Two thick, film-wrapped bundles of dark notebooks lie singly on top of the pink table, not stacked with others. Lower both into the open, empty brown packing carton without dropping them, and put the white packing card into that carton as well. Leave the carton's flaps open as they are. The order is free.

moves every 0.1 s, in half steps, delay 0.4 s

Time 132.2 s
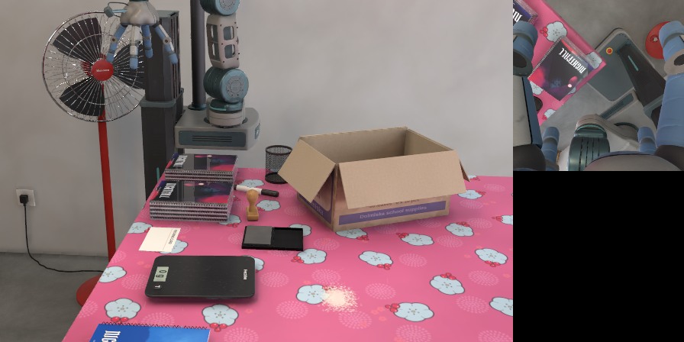C520 R418577688500600500506500600161t500407658i593500658m500593658r407500658e472539728

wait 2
R500502500e504492501
Re508482502
Re509472504
Re511466505
Re511462505
Re512460503
Re512460503
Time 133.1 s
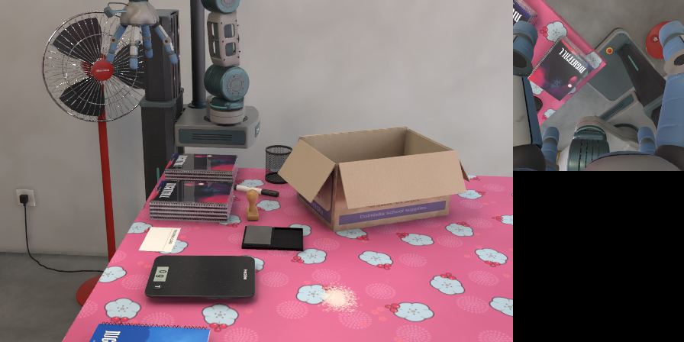C520 R418578688500600500506500600161t500407658i593500658m500593658r407500658e473536728

Re510460502
Re507462504
R500498500e506468501
Re504476501
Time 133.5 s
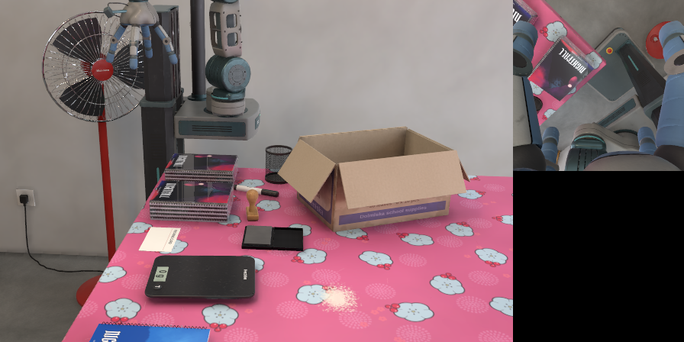C520 R418578688500600500506500600161t500407658i593500658m500593658r407500658e475530729

hold
hold
hold
hold
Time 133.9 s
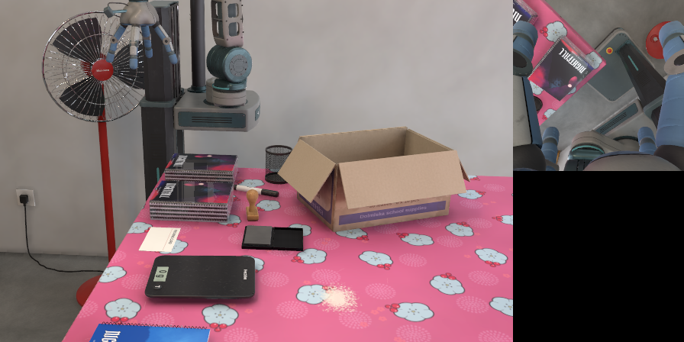C520 R418578688500600500506500600161t500407658i593500658m500593658r407500658e476521729

hold
Ri502500499r498500499
Ri509500496r491500496
Ri515500492r485500492
Ri524500485r476500485
hold
Ri514500490r486500490
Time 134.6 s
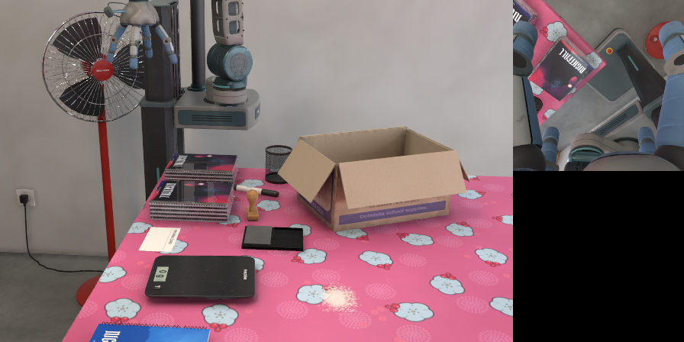C520 R418578688500600500506500600161t500407658i594500657m500593658r406500657e476521729

Ri507500494r493500494
Ri505500496r495500496
hold
R502502500500496500500r497500498
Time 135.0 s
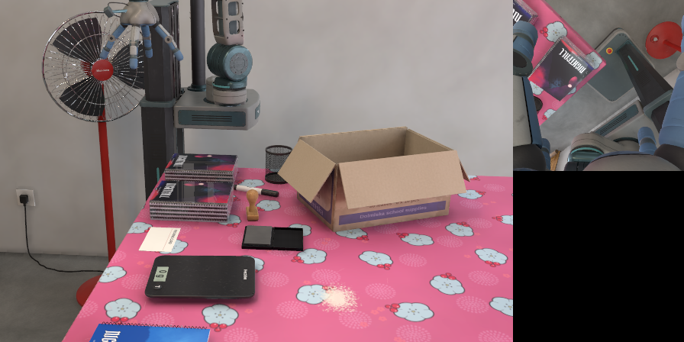C520 R418578688500600500506500600161t500407658i614500646m500593658r386500646e476521729

R508506500500486500500i502500499
R513512499500476500500
R517516498500468500500i501500499
R517520496500464500500
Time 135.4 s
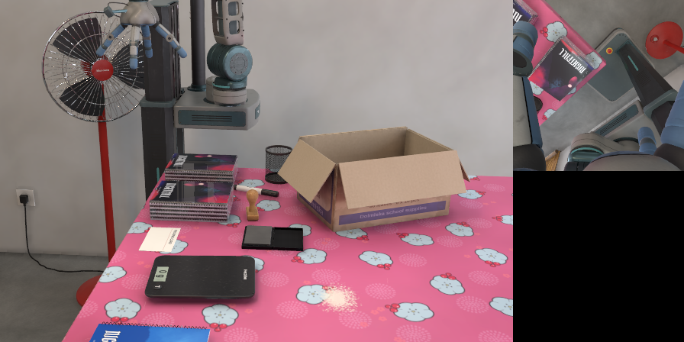C520 R418578688500600500506500600161t500407658i622500639m500593658r378500639e476521729

R519522497500462500500
R519522497500460500500
R519520499500460500500
R519520497500460500500
